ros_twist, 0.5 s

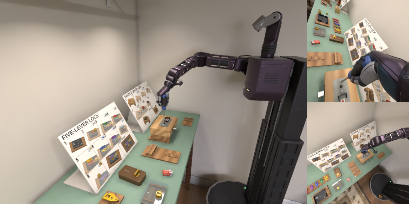R 593 31 241, -8 8 -99, 81 59 -2, 21, tips 11 20 105, 20 53 105, 4 53 105, -8 36 47, -18 35 43. Base. Camera 479 1021 652, 16 -92 -37, -99 -17 -2

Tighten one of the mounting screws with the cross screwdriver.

twist: {linear: {x: 0.000, y: 0.001, z: -0.015}, angular: {x: 0.01, y: 0.00, z: 0.56}}
gripper: {position: 0.006}
thumb: {thumb_x: 0.000, thumb_y: 0.000, thumb_z: 0.000}
index: {index_x: 0.000, index_y: 0.000, index_z: 0.000}
middle: {middle_x: 0.000, middle_y: 0.000, middle_z: 0.000}
ring: {ring_x: 0.000, ring_y: 0.000, ring_z: 0.000}
little: {little_x: 0.000, little_y: 0.000, little_z: 0.000}
cmd_vel: {linear: {x: 0.000, y: 0.000}, angular: {z: 0.000}}
